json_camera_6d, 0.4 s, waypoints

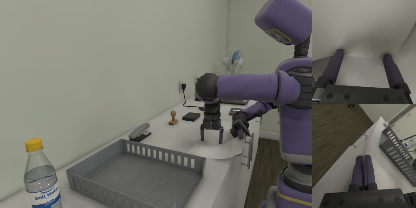R 336 132 796, -30 36 -88, -65 -76 -9, 2. L 241 154 885, 4 97 24, -86 -9 50, 68. Camera 387, -4 -97 -24
{"right": {"position": [0.336, 0.132, 0.796], "rotation": [0.701, -0.542, -0.463, -0.645, -0.759, -0.088], "gripper": 0.002}, "left": {"position": [0.241, 0.154, 0.885], "rotation": [-0.510, 0.223, -0.831, -0.859, -0.086, 0.504], "gripper": 0.068}}

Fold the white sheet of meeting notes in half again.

{"right": {"position": [0.321, 0.114, 0.799], "rotation": [0.545, -0.727, -0.418, -0.761, -0.638, 0.117], "gripper": 0.000}, "left": {"position": [0.241, 0.155, 0.885], "rotation": [-0.508, 0.224, -0.831, -0.860, -0.088, 0.502], "gripper": 0.068}}
